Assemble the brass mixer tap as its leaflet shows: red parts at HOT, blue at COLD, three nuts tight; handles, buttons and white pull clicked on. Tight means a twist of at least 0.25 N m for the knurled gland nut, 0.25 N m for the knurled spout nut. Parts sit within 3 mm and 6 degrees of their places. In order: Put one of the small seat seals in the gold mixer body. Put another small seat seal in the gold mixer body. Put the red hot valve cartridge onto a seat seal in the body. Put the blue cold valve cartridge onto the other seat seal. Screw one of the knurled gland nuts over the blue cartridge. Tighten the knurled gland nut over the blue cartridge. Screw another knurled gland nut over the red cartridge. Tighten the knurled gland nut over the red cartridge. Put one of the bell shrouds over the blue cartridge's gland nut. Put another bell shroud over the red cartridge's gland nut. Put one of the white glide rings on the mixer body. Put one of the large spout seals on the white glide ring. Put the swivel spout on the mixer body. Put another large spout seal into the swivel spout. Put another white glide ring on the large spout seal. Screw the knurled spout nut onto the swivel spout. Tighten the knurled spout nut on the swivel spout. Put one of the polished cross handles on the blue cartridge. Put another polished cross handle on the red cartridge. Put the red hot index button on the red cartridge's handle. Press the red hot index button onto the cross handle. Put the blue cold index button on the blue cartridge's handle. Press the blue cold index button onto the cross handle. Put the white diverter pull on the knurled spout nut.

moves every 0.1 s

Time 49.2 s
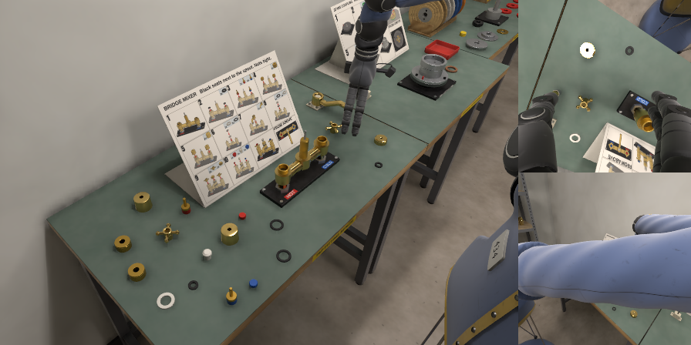C543 R574675505500600499469499405152t500408677i515590678m485590678e680566509

R500498499
R500497499
R501494498e501496500
R501490498e501492500
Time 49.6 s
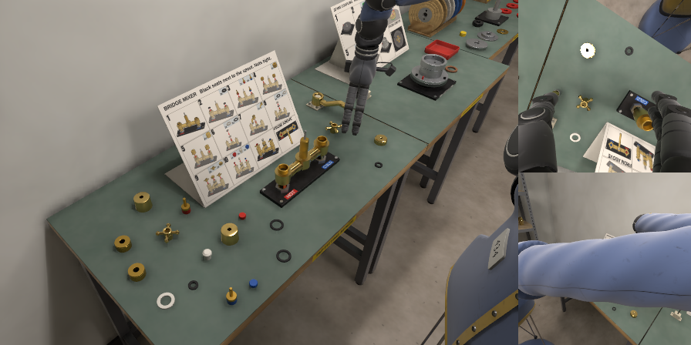C543 R575673505500600499469499405152t500408677i515590678m485590678e680566509

R500485499e501488500
R500481499e501485500
R500477499e501481500
R501474498e501478499
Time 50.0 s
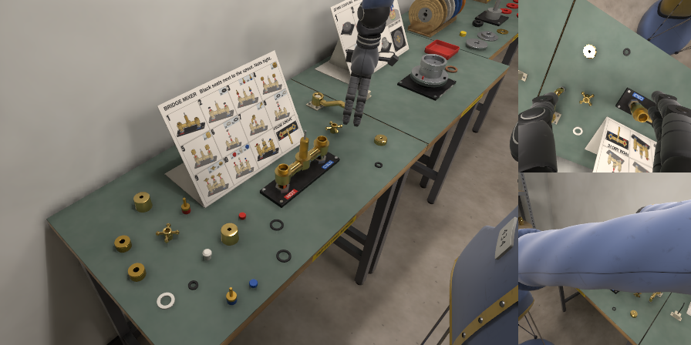C543 R574665505500600499469499405152t500408677i515590678m485590678e680558509

R501474498e502478499
R500477498e501480500
R500478499e501481500
R500479499e501482500
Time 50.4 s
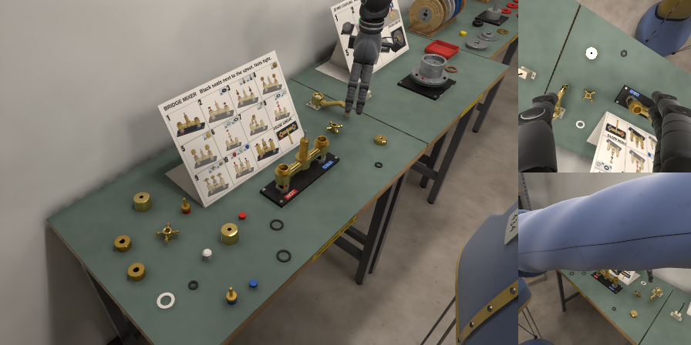C543 R574655505500600499469499405152t500408677i515590678m485590678e680549509

R501480498e501483500
R501481498e501483501
R500478499e501480500
R500477499e501480500
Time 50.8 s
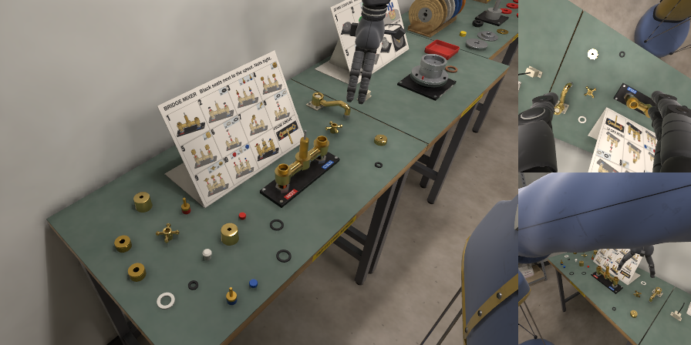C543 R574647505500600499469499405152t500408677i515590678m485590678e680540509

R500479498e501481500
R500480498e501482500
R501480498e501483500
R501479499e502482500
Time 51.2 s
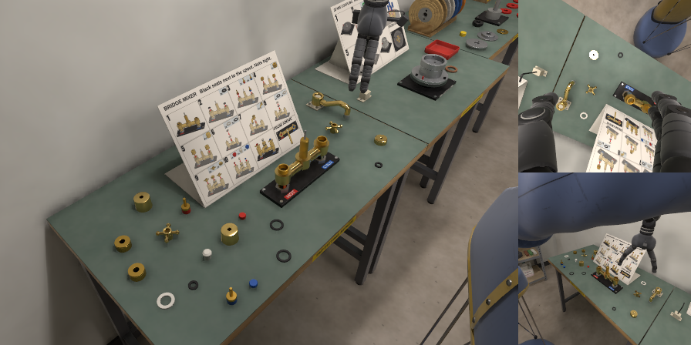C543 R575638505500600499469499405152t500408677i515590678m485590678e680532509

R500480499e501482500
R500480498e501483500
R501480498e501483500
R501480498e501483501
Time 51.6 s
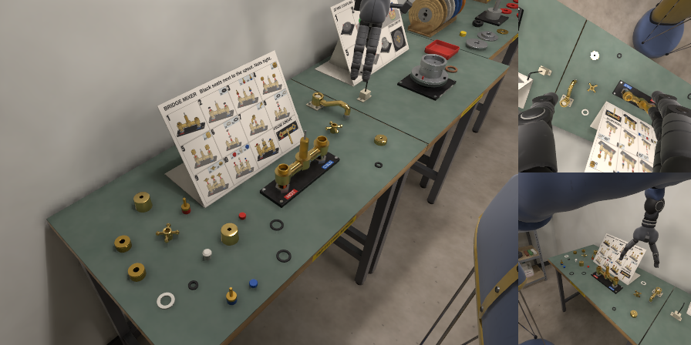C543 R575630505500600499469499405152t500408677i515590678m485590678e680523508

R500478498e501481500
R500480498e501482500
R500480498e501483500
R501480499e501483500
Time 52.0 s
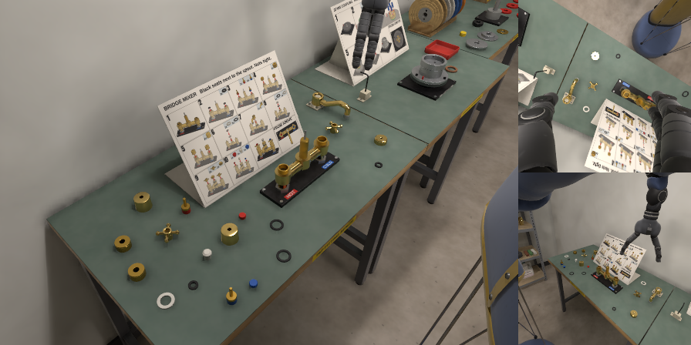C543 R574622505500600499469499405152t500408677i515590678m485590678e680515509

R501480499e501482500
R500479498e501481500
R500479498e501482500
R501480498e501482500
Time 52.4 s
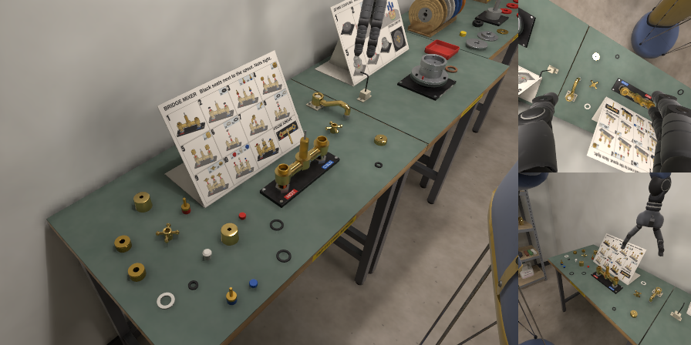C543 R574613505500600499469499405152t500408677i515590678m485590678e680507509

R501480498e501482500
R500481498e501483501
R500485498e500485502
R501489498e501489501
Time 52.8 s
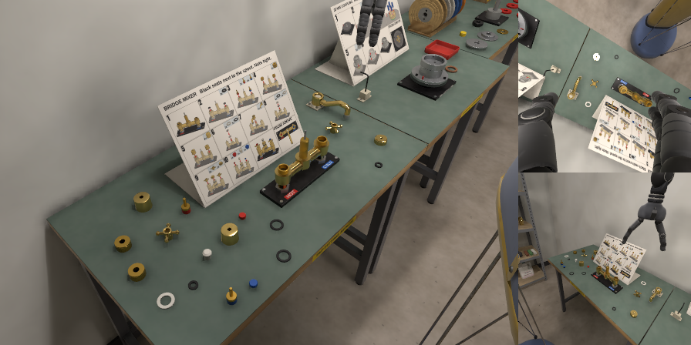C543 R574607505500600499469499405152t500408677i515590678m485590678e680499509

hold
R500497499
R500497499
hold
hold
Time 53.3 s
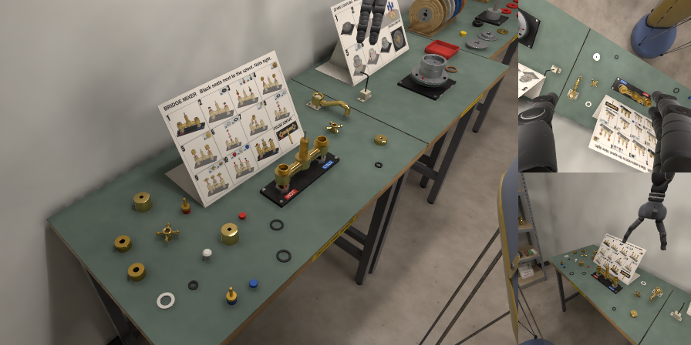C543 R574606505500600499469499405152t500408677i515590678m485590678e680498509

B500500498
B500498487
B500496471
B499495457
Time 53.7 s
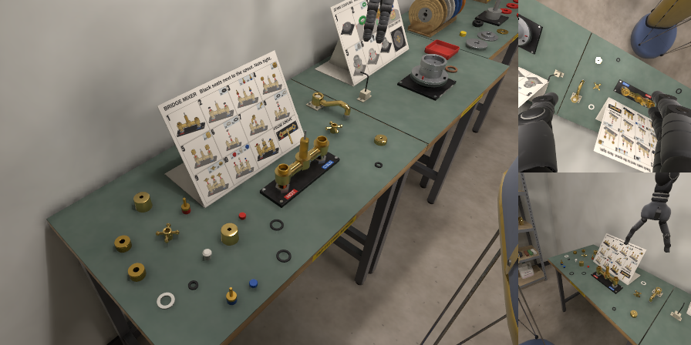C543 R582606508501600499465500406152t500408677i515590678m485590678e688497507

B499494452
B499494457
B500496471
hold
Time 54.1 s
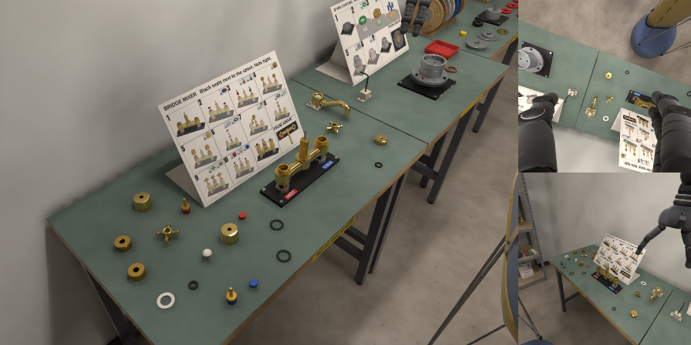C543 R607606515500600499454499411152t500408677i515590678m485590678e711498501

hold
hold
hold
hold
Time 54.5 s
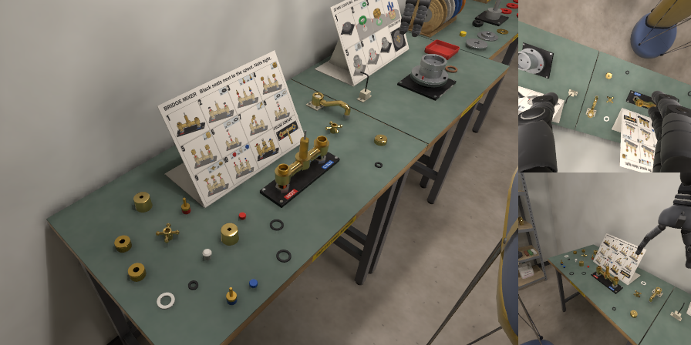C543 R606606515500600499454499411152t500408677i515590678m485590678e711498501

hold
hold
hold
hold
